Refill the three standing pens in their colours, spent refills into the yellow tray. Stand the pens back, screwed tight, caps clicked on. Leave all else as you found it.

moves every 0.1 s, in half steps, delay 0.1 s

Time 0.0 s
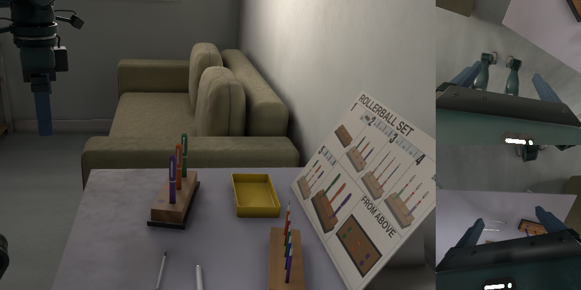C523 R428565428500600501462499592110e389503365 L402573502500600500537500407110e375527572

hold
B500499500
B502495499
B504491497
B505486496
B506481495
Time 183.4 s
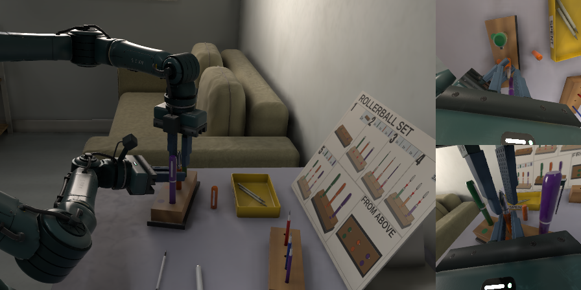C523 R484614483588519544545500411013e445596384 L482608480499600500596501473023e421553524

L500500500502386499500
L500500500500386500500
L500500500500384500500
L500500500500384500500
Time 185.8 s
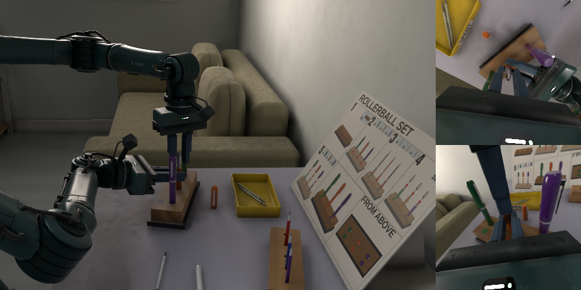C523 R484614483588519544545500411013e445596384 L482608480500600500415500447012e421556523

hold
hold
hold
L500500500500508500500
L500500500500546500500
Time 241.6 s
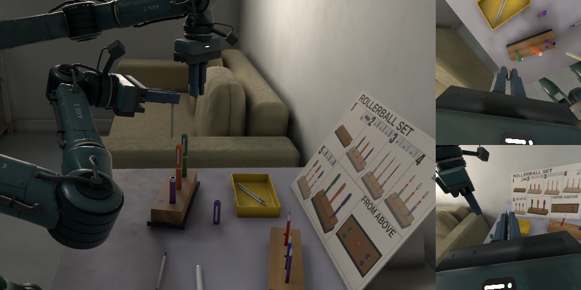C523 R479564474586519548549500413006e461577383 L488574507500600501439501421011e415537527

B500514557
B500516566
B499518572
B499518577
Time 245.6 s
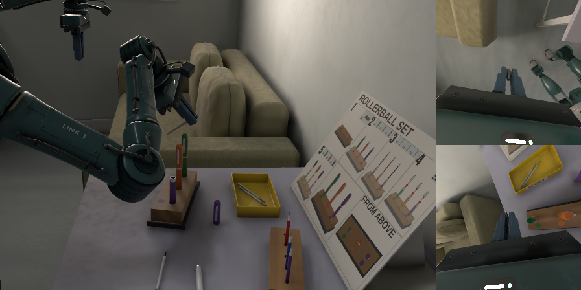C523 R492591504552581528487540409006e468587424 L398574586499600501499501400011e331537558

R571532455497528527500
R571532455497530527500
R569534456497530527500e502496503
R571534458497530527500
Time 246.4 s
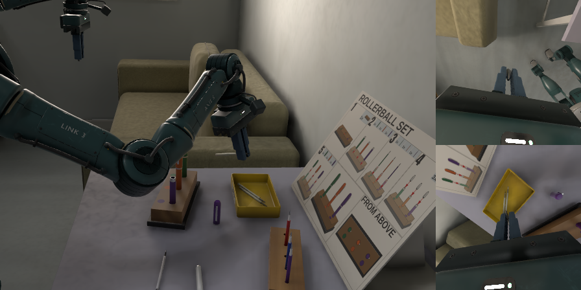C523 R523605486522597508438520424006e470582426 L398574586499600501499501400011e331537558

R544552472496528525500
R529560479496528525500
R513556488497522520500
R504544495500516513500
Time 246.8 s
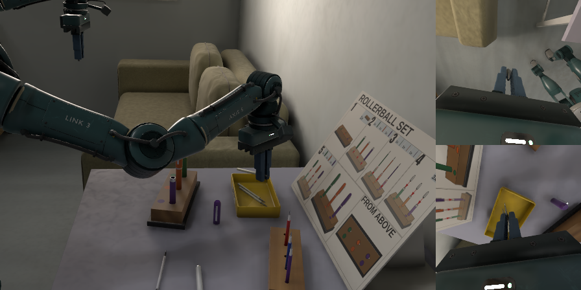C523 R531617480503600504421505438006e471577433 L398574586499600501499501400011e331537558

R499524498499508506500
hold
hold
hold
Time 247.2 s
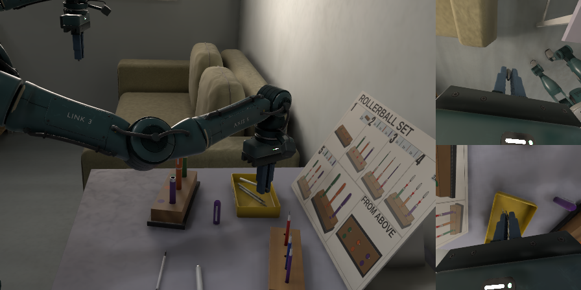C523 R531621480499600503418501442006e471577435 L398574586499600501499501400011e331537558

hold
hold
R502500499
R503498498
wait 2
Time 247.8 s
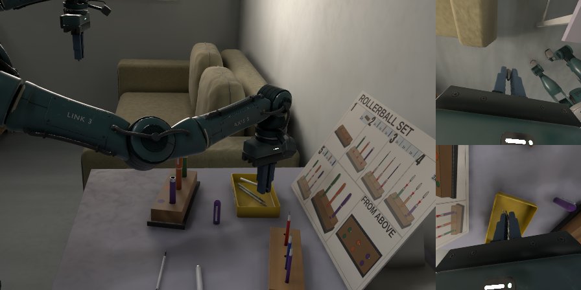C523 R531621480499600503418501442006e471577434 L398574586499600501499501400011e331537558

hold
R504520505
R504538509
R503544508
R501536502
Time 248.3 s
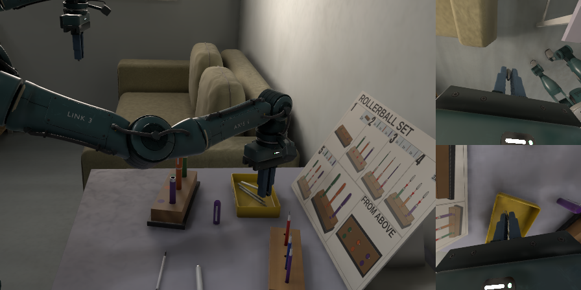C523 R532626481499600503418501442006e471577437 L398574586499600501499501400011e331537558

R500520500
R500508500500500500514
hold
hold
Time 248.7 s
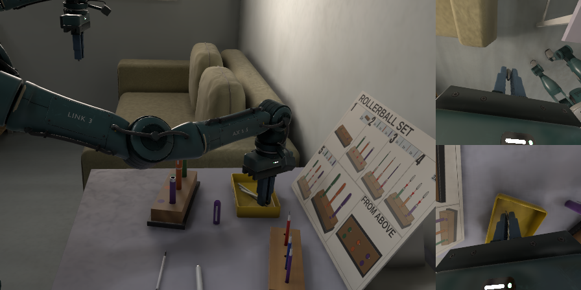C523 R532630481499600503418501442006e470578437 L398574586499600501499501400011e331537558

hold
hold
hold
hold
hold
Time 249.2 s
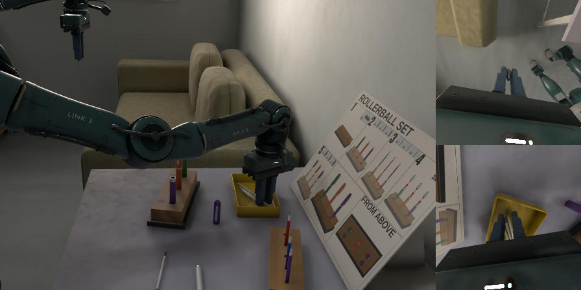C523 R532630481499600503418501442020e470578437 L398574586499600501499501400011e331537558

R500494500
R500470500499496498500
R501446502500492497500
R503438500501480494500
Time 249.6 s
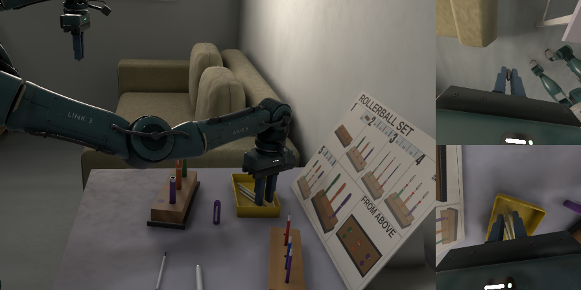C523 R532626481500600503419501441020e471577436 L398574586499600501499501400011e331537558

R501444502501468492500
R499454506502462489500
R494460509502462489500
R489468518502462489500
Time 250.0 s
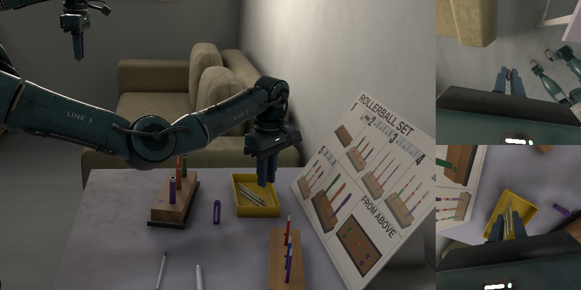C523 R532614482506600505435508424020e472577432 L398574586499600501499501400011e331537558

R480476527502462489500
R473484535500462487500
R471488539500462487500
R470490540500462490500
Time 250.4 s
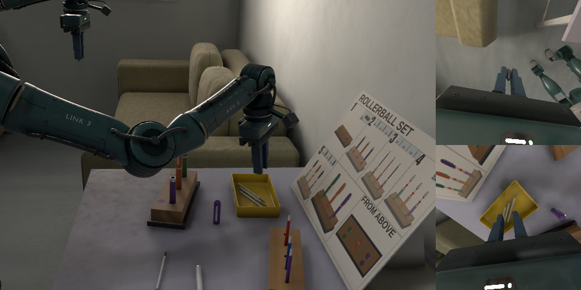C523 R528609488515599508460513410020e471579430 L398574586499600501499501400011e331537558

R468490541500462490500
R467490542502462489500
R468492541502462489500
R468492541502462489500
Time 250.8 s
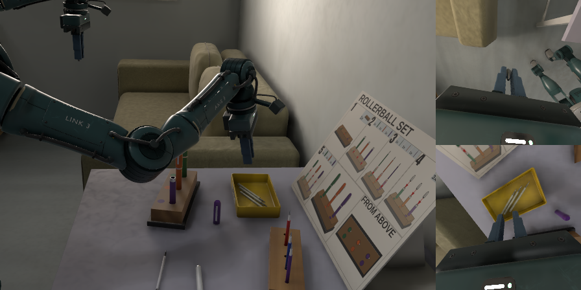C523 R521607496520597513487516402020e470581430 L398574586499600501499501400011e331537558

R468490541502462489500
R468490541502462489500
R468490541502462489500
R467492542502462489500
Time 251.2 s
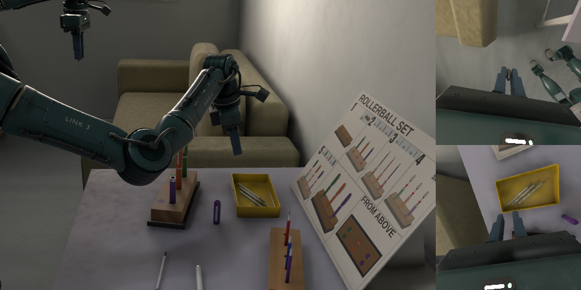C523 R514605505524595520517517403020e470582431 L398574586499600501499501400011e331537558

R467490542499462488500
R467490542500462487500
R468490541502462489500
R467490542502462489500
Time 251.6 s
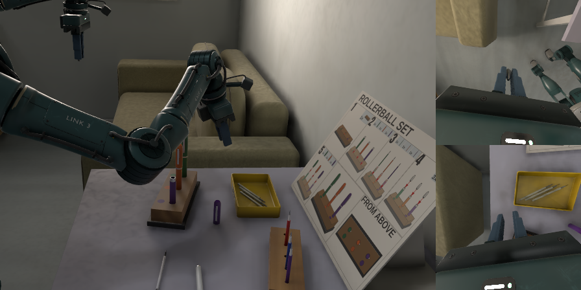C523 R506603513527592528544514411020e469582432 L398574586499600501499501400011e331537558

R467488542502462489500
R465490541500462490500
R465490541500462490500
R464490542502462489500
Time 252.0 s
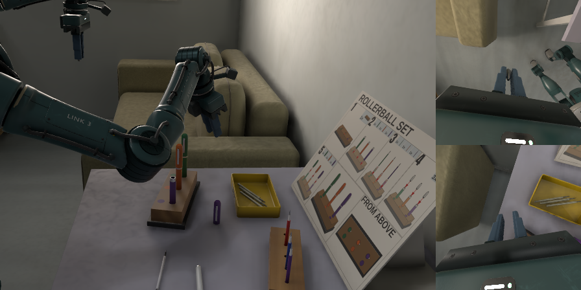C523 R499601522525590536568510427020e469582435 L398574586499600501499501400011e331537558

R465490543502462489500
R465492541500462487500
R469492538502464489500
R474492532501470492500
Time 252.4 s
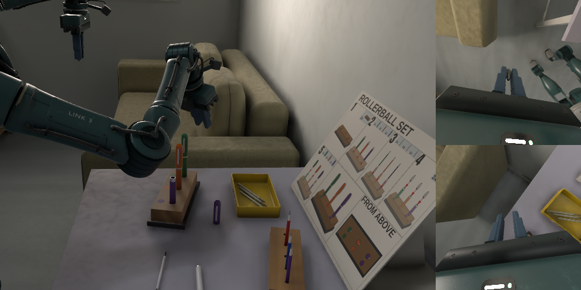C523 R491599531523587543586503449020e468581439 L398574586499600501499501400011e331537558

R482494523501480494500
R490498510500490497500
hold
R500500500
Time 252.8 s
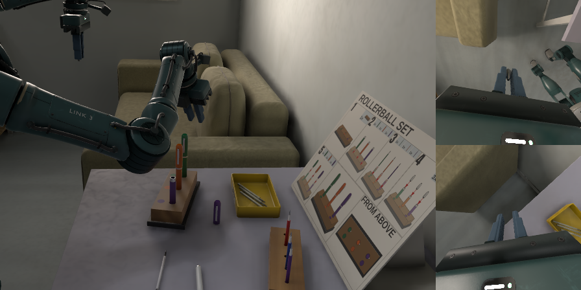C523 R488597535521586547592499460020e468580440 L398574586499600501499501400011e331537558

R500500500500500500500
B500500499
B500498493
B500496483
B499492470
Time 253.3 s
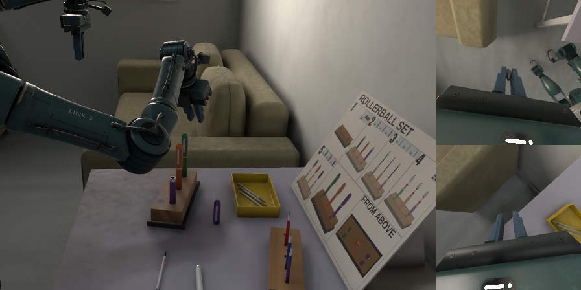C523 R489597533521586546591499459020e469580437 L400574586499600500498500400011e334537558

B499489458
B498487447
B498485438
B498483430
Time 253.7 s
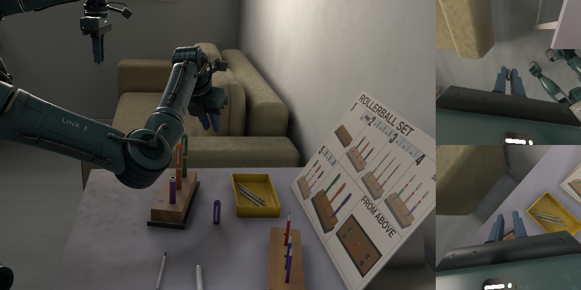C523 R504598510527586543585499447020e471580416 L422574574499600501485500401011e355537555

B498482425
B497481422
B497481421
B497481422
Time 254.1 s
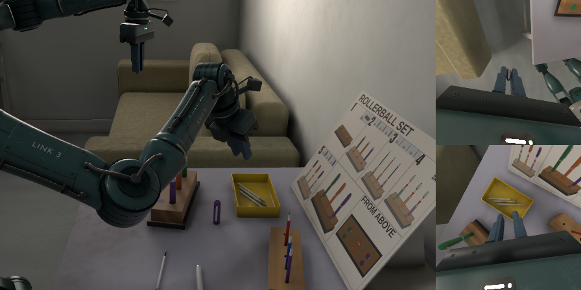C523 R521597468536586536571500430020e467580383 L455574549499600501463500407011e386537544

B498482425
B498483431
B498485438
B498487447
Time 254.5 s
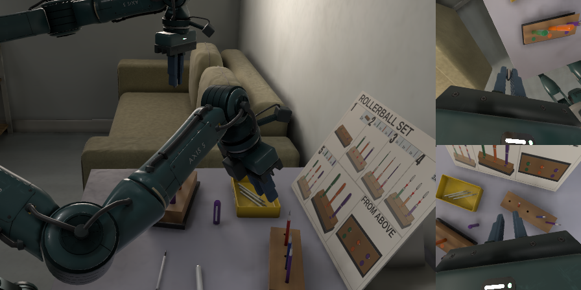C523 R528598425543586528555500416020e458580354 L481574518499600501444501417011e412537529

B499490458
B499493470
B500496483
hold
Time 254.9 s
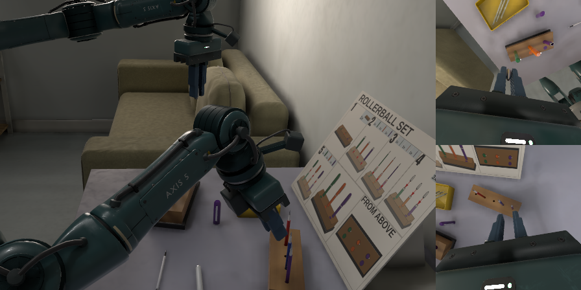C523 R528598402546586523545500411020e452580342 L492574499500600501435501424011e422537520

hold
hold
hold
hold
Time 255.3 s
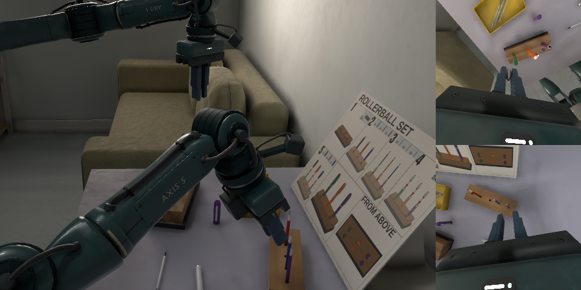C523 R528597401546586522545499410020e452580342 L492574499500600501435501424011e422537520

hold
R506502508
R511502513
R510502511
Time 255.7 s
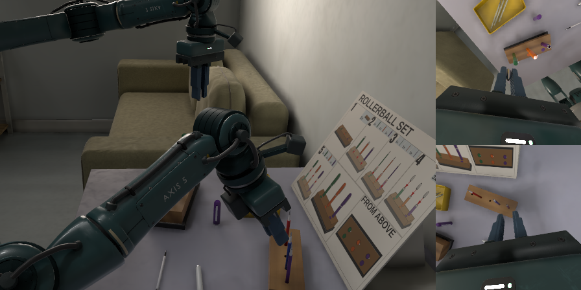C523 R529598402546586522545500410020e452580343 L492574499500600501435501424011e422537520

hold
hold
hold
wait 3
R515516508
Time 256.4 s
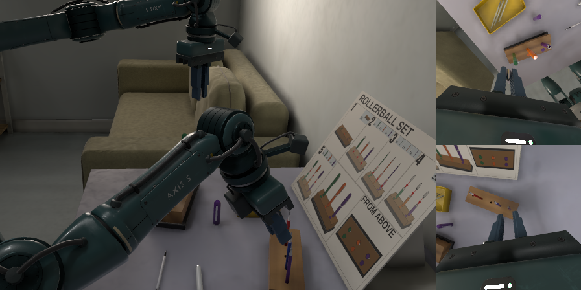C523 R530598403546586522545500410020e453580344 L492574499500600501435501424011e422537520

R530532513
R533544516500498500500
R528546513
R517542508
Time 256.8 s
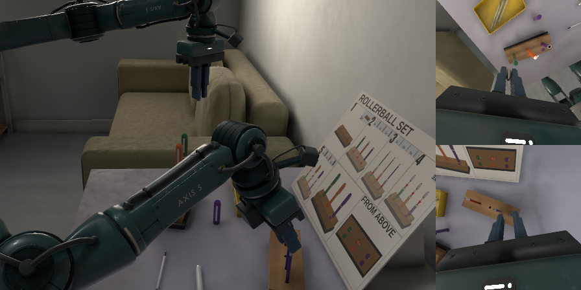C523 R536606406545586523545500411020e454581349 L492574499500600501435501424011e422537520

R505532503
R502518500
R500506500
hold
